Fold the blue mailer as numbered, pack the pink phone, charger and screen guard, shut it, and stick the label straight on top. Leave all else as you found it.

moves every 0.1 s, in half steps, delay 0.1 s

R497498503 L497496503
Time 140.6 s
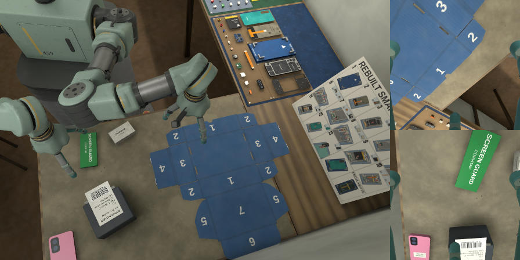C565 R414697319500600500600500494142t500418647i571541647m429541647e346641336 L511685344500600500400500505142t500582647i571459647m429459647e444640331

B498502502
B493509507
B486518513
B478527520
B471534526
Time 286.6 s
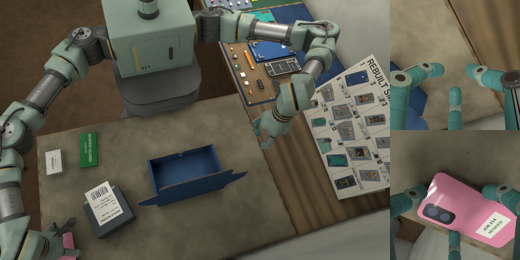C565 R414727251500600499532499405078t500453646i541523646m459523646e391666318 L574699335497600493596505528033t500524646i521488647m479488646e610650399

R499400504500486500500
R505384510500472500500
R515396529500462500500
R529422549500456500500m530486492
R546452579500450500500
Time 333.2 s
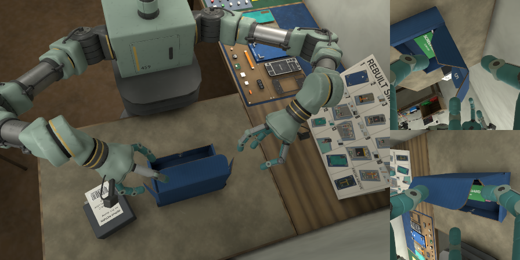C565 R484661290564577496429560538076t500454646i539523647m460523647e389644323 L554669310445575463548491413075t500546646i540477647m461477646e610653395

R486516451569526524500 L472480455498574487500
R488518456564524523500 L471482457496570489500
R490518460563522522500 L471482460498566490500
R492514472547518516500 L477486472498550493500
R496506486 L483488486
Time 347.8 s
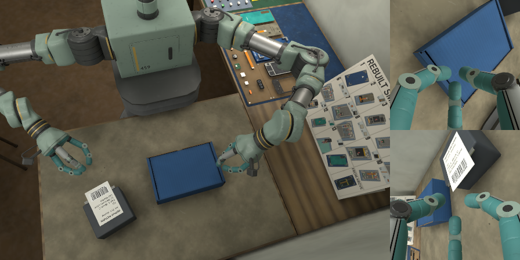C565 R428702308571542444476590537029t500477647i519512647m480512646e334679390 L537697311443580481423440478013t500515646i512493647m487492647e604661383

hold
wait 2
R510514488
R522532471
R531548458
R532548454
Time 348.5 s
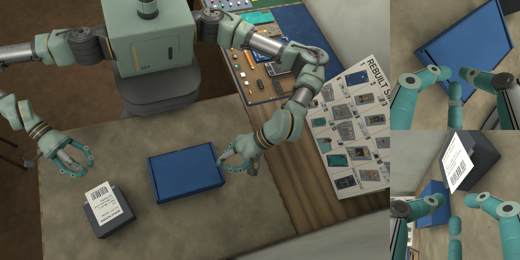C565 R429704306571542444476590537029t500477647i519512647m480512646e334678386 L537697312443580481423440478013t500515646i512493647m487492647e605661383

R528536458
R524520465
R522506471
R518498476
R513496485
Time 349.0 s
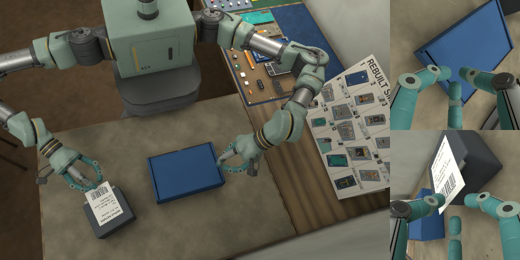C565 R435712297572542444476590537029t500477647i519512647m480512646e338675372 L537697311443580481423440478013t500515646i512493647m487492647e605661383

hold
R501496498
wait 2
Rt500505499i496498500m503498500
R502494501t500506499i496497500m504498500
R503494500t500506500i496497500m504498500
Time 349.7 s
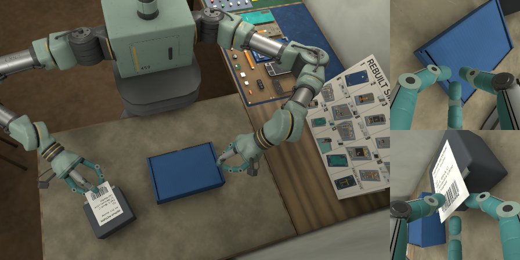C565 R437712294571542444476590537028t500478647i519511647m481511646e339675369 L537697311443580481423440478013t500515646i512493647m487492647e605661384

R503494500t500505500i495497500m504498500
R501494498t500504500i495497500m504498500
R501492498t500505500i495497500m504498500
Rt500505500i495497500m504497500
R503494500t500504500i495497500m504497500
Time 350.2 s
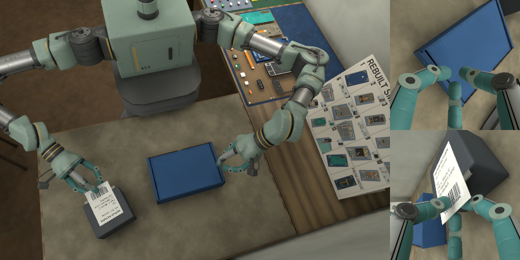C565 R437711294571542444476590537013t500486646i512507647m486508646e339674369 L537697311443580481423440478013t500515646i512493647m487492647e605661384

Rt500505500i495497500m504497500
Rt500503500i495497500m504497500
R502496501t500499500i495497500m505497500
Ri499499499m505496499 L502498501
Rm506496499
